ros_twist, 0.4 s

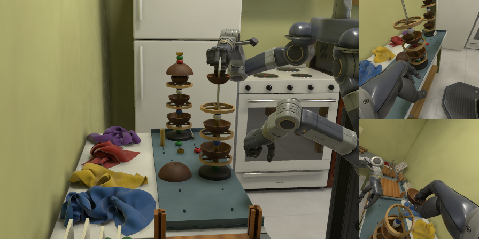R 457 23 370, 19 51 -84, 43 72 54, 0, tips 15 38 123, 25 51 125, 6 54 125, -10 43 56, -22 42 51. L 354 217 140, -29 -31 -91, -72 70 0, 19, tips 15 -23 125, 16 -71 125, 6 -43 74, -10 -40 66, -22 -39 60. Base. Camera 747 1347 601, -11 -95 -28, -99 11 1

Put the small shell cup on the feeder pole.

right_twist: {linear: {x: -0.001, y: -0.001, z: -0.162}, angular: {x: 0.00, y: 0.00, z: 0.00}}
right_gripper: {position: 0.000}
right_thumb: {thumb_x: 0.000, thumb_y: 0.000, thumb_z: 0.000}
right_index: {index_x: 0.000, index_y: 0.000, index_z: 0.000}
right_middle: {middle_x: 0.000, middle_y: 0.000, middle_z: 0.000}
right_ring: {ring_x: 0.000, ring_y: 0.000, ring_z: 0.000}
right_little: {little_x: 0.000, little_y: 0.000, little_z: 0.000}
left_twist: {linear: {x: 0.000, y: 0.000, z: 0.000}, angular: {x: 0.00, y: 0.00, z: 0.00}}
left_gripper: {position: 0.019}
left_thumb: {thumb_x: 0.000, thumb_y: 0.000, thumb_z: 0.000}
left_index: {index_x: 0.000, index_y: 0.000, index_z: 0.000}
left_middle: {middle_x: 0.000, middle_y: 0.000, middle_z: 0.000}
left_ring: {ring_x: 0.000, ring_y: 0.000, ring_z: 0.000}
left_little: {little_x: 0.000, little_y: 0.000, little_z: 0.000}
cmd_vel: {linear: {x: 0.000, y: 0.000}, angular: {z: 0.000}}
